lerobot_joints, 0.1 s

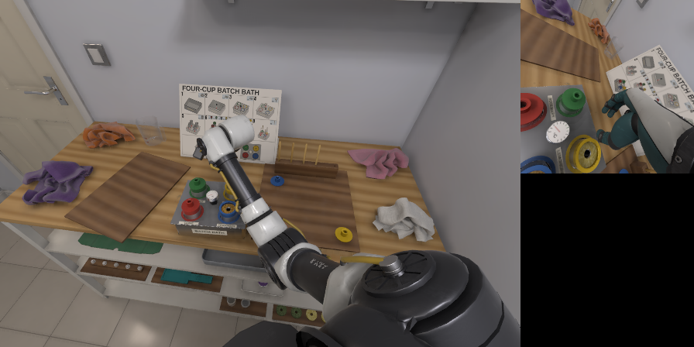R joints 32 9 90 9 -85 -2, 587 -289 155, 0 -2 -100, 100 3 0, 32, tips 15 23 124, 24 71 125, 6 71 125, -10 41 66, -22 39 60. Torso joints 450. Base. Head -37 45. Camera 58 -53 695, 57 -43 -70, -60 -80 0
{"j1.pos": 31.9, "j2.pos": 9.1, "j3.pos": 89.6, "j4.pos": 9.0, "j5.pos": -84.5, "j6.pos": -2.3, "grip.pos": 34, "thumb_x.pos": 15.0, "thumb_y.pos": 23.3, "thumb_z.pos": 124.3, "index_x.pos": 23.7, "index_y.pos": 70.9, "index_z.pos": 125.4, "middle_x.pos": 6.4, "middle_y.pos": 70.6, "middle_z.pos": 125.5, "ring_x.pos": -9.8, "ring_y.pos": 40.5, "ring_z.pos": 65.9, "little_x.pos": -21.5, "little_y.pos": 38.9, "little_z.pos": 59.6, "t1.pos": 449.5, "forward.pos": 0.0, "left.pos": 0.0, "turn_left.pos": 0.0, "pan.pos": -37.1, "tilt.pos": 44.6}

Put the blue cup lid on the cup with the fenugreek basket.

{"j1.pos": 28.5, "j2.pos": 19.0, "j3.pos": 90.5, "j4.pos": 20.3, "j5.pos": -81.8, "j6.pos": -3.2, "grip.pos": 34, "thumb_x.pos": 14.8, "thumb_y.pos": 23.5, "thumb_z.pos": 124.3, "index_x.pos": 23.8, "index_y.pos": 70.7, "index_z.pos": 125.2, "middle_x.pos": 6.4, "middle_y.pos": 70.5, "middle_z.pos": 125.5, "ring_x.pos": -9.8, "ring_y.pos": 40.6, "ring_z.pos": 65.3, "little_x.pos": -21.2, "little_y.pos": 39.0, "little_z.pos": 59.8, "t1.pos": 449.5, "forward.pos": 0.2, "left.pos": -0.2, "turn_left.pos": 0.0, "pan.pos": -37.1, "tilt.pos": 44.6}
